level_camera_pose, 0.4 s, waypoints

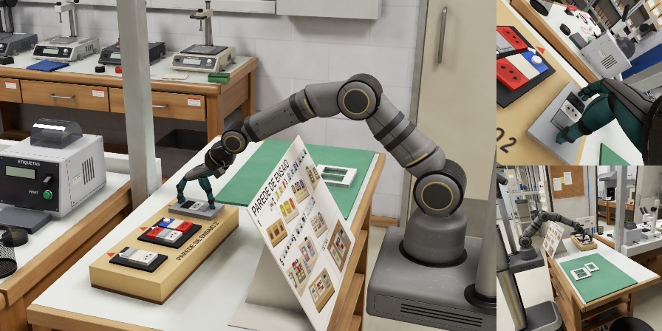R -135 713 1507, -2 100 1, -92 -2 40, 75, tips 13 -6 104, 18 83 105, 4 81 105. Base. Camera 793, 0 38 93, 100 0 0
R466678627498600501408498540075t500500500i500500500m500500500 B500500500

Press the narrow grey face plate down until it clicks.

R468674629501600500409500542078t501503501i500502500m500508501
